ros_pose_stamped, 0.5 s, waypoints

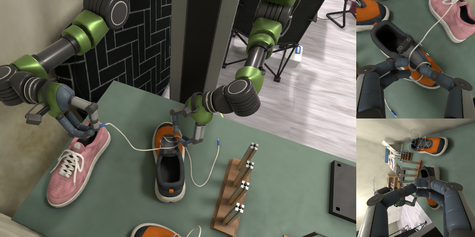R 550 -159 274, 25 83 -49, 21 -54 -81, 0, tips 0 -7 130, 12 5 130, -12 7 131. L 438 17 132, 44 -43 -79, -64 -76 5, 17, tips 0 17 129, 12 -20 133, -12 -15 131. Base. Camera 810 71 790, -55 -8 -83, -22 98 4
right_pose: {position: {x: 0.5498, y: -0.1594, z: 0.2744}, orientation: {x: -0.864, y: -0.031, z: -0.162, w: 0.476}}
right_gripper: {position: 0.0000}
right_thumb: {thumb_x: 0.0000, thumb_y: -0.0070, thumb_z: 0.1295}
right_index: {index_x: 0.0115, index_y: 0.0052, index_z: 0.1296}
right_middle: {middle_x: -0.0115, middle_y: 0.0067, middle_z: 0.1306}
left_pose: {position: {x: 0.4378, y: 0.0166, z: 0.1325}, orientation: {x: 0.891, y: -0.317, z: 0.295, w: 0.135}}
left_gripper: {position: 0.0171}
left_thumb: {thumb_x: 0.0000, thumb_y: 0.0165, thumb_z: 0.1294}
left_index: {index_x: 0.0115, index_y: -0.0201, index_z: 0.1329}
left_middle: {middle_x: -0.0115, middle_y: -0.0153, middle_z: 0.1306}
base: {forward: 0.0000, left: 0.0000, turn_left: 0.000}

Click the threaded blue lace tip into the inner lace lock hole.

right_pose: {position: {x: 0.5413, y: -0.1515, z: 0.3037}, orientation: {x: -0.863, y: -0.018, z: -0.168, w: 0.476}}
right_thumb: {thumb_x: 0.0000, thumb_y: -0.0057, thumb_z: 0.1287}
right_index: {index_x: 0.0115, index_y: 0.0056, index_z: 0.1294}
right_middle: {middle_x: -0.0115, middle_y: 0.0043, middle_z: 0.1293}
left_pose: {position: {x: 0.4435, y: -0.0137, z: 0.2219}, orientation: {x: 0.901, y: -0.276, z: 0.290, w: 0.169}}
left_gripper: {position: 0.0157}
left_thumb: {thumb_x: 0.0000, thumb_y: 0.0170, thumb_z: 0.1294}
left_index: {index_x: 0.0115, index_y: -0.0158, index_z: 0.1309}
left_middle: {middle_x: -0.0115, middle_y: -0.0154, middle_z: 0.1305}
base: {forward: -0.0002, left: 0.0002, turn_left: 0.000}
